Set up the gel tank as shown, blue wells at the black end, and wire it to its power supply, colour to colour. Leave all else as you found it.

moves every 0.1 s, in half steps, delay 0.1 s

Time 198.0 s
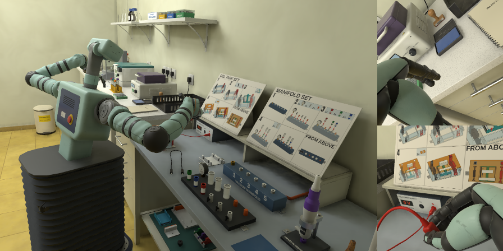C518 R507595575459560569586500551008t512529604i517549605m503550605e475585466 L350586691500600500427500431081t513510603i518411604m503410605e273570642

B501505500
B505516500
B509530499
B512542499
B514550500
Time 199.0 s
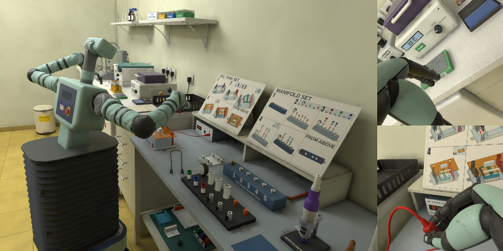C518 R488595610460561569586500550008t512529604i517549605m503549605e456585503 L332587727500600500427500432081t513510603i518411604m503410605e255570679

B505517500
hold
hold
hold
hold
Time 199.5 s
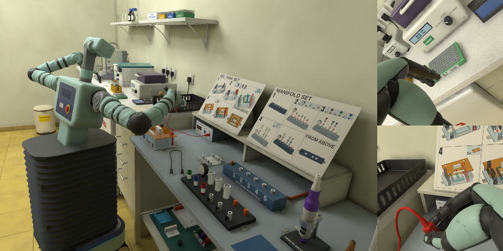C518 R486595614460560569586500550008t512529604i517549605m503549605e454585507 L330586732500600500427500432081t513510603i518411604m503410605e253570683

hold
hold
hold
hold
hold
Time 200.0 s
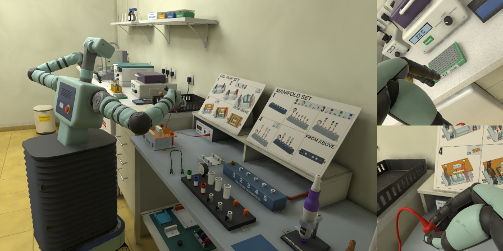C518 R486595615460560569586500550008t512529604i517549605m503549605e454585507 L330586732500600500427500432081t513510603i518411604m503410605e253570683

Rt500516494i500489496
hold
hold
hold
R497506490505500503500
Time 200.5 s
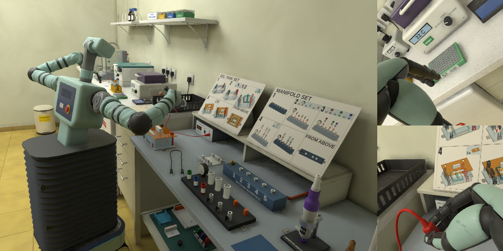C518 R486595615460560569586500550008t511529604i517549605m503550605e454585507 L330586732500600500427500432081t513510603i518411604m503410605e253570683

R496516483514502507500
R495526473519502510500
R494534465523500515500
R493542461528500518500
R492546460531502518500
